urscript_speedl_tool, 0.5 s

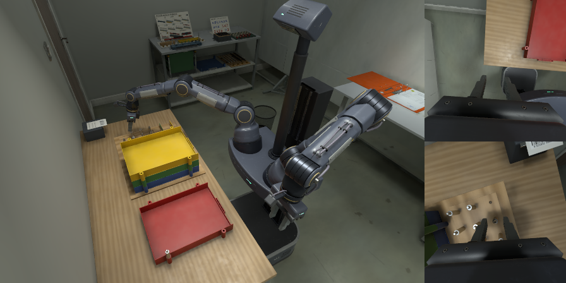R -496 882 1161, -28 96 -8, -24 1 97, 36. L 214 696 423, -12 99 -6, -44 0 90, 40. Base. Camera 977, 0 65 76, 100 0 0

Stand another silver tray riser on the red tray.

speedl(in_tool([0.000, 0.000, 0.002, 0.00, 0.00, 0.00]), a=5) # right
rq_move(173) # right
speedl(in_tool([0.000, -0.001, 0.000, 0.00, 0.00, 0.00]), a=5) # left
rq_move(163) # left
set_base([0.000, 0.000, 0.000])
